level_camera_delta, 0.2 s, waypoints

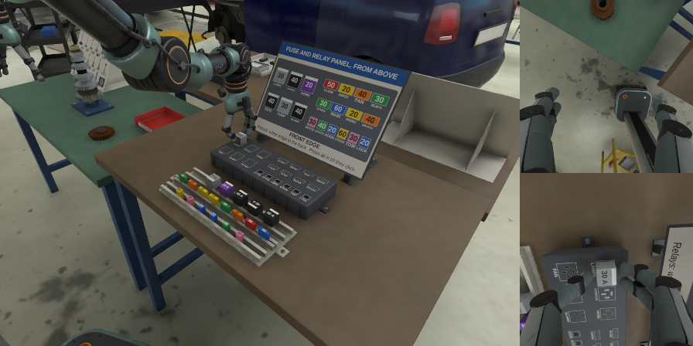R -55 502 891, 4 100 4, 68 -6 73, 38, tips 0 -28 145, 12 27 146, -12 27 146. L -729 358 994, 0 100 0, 96 0 -29, 126, tips 0 75 145, 12 -74 147, -12 -74 147. Base. Camera 1442, 1 59 81, 100 -1 0

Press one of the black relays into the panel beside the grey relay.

R500498500500499500501t500500500i500500500m500499500 L500500500500500500500 B500500500
